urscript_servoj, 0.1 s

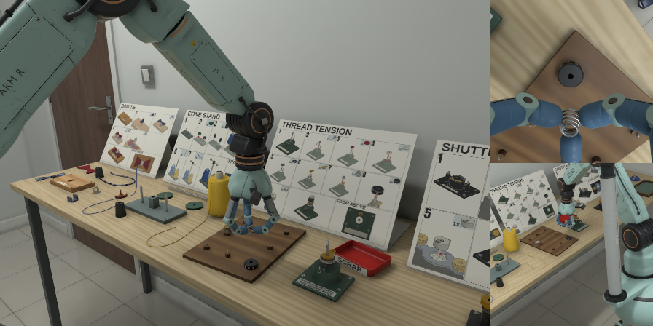R joints 2 28 99 1 44 -119, 487 -20 91, -1 1 -100, -44 90 1, 16, tips 0 -17 132, 14 8 132, -14 8 132. Torso joints 247. Camera 20 -565 459, 62 74 -28, 76 -65 -2
servoj([0.0433, 0.4878, 1.7310, 0.0228, 0.7744, -2.0853])
rq_move(225)
set_thumb([0.000, -0.017, 0.132])
set_index([0.014, 0.008, 0.132])
set_middle([-0.014, 0.008, 0.132])
set_torso([0.247])

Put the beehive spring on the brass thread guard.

servoj([0.1304, 0.5413, 1.5745, 0.0311, 0.8806, -2.1527])
rq_move(252)
set_thumb([0.000, -0.014, 0.131])
set_index([0.009, 0.006, 0.130])
set_middle([-0.010, 0.006, 0.130])
